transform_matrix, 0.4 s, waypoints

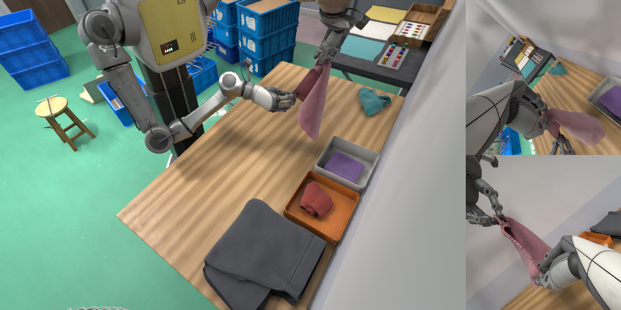R 532 194 1048, 34 89 -29, 93 -36 0, 0, tips 17 41 135, 26 53 135, 7 54 136, -11 51 132. L 604 216 1208, -19 -18 -97, 12 -98 16, 1, tips 18 -46 132, 25 -63 135, 7 -64 135, -11 -59 132. Base. Camera 955 -396 1601, -51 36 -78, 64 76 -7
right matrix: 0.107 0.934 0.342 0.532 0.274 -0.358 0.893 0.194 0.956 -0.002 -0.294 1.048; gripper: 0.000; thumb: 0.017 0.041 0.135; index: 0.026 0.053 0.135; middle: 0.007 0.054 0.136; ring: -0.011 0.051 0.132
left matrix: 0.975 0.119 -0.187 0.604 0.085 -0.980 -0.179 0.216 -0.205 0.158 -0.966 1.208; gripper: 0.001; thumb: 0.018 -0.046 0.132; index: 0.025 -0.063 0.135; middle: 0.007 -0.064 0.135; ring: -0.011 -0.059 0.132
base: 0.000 0.000 0.000

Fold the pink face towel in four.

right matrix: 0.112 0.968 0.224 0.524 0.431 -0.251 0.867 0.165 0.895 0.000 -0.446 1.069; thumb: 0.020 0.062 0.128; index: 0.023 0.043 0.131; middle: 0.006 0.047 0.133
left matrix: 0.978 -0.119 -0.171 0.607 -0.138 -0.985 -0.105 0.225 -0.156 0.126 -0.980 1.206; gripper: 0.000; thumb: 0.018 -0.056 0.129; index: 0.024 -0.055 0.132; middle: 0.007 -0.060 0.133; ring: -0.011 -0.061 0.132
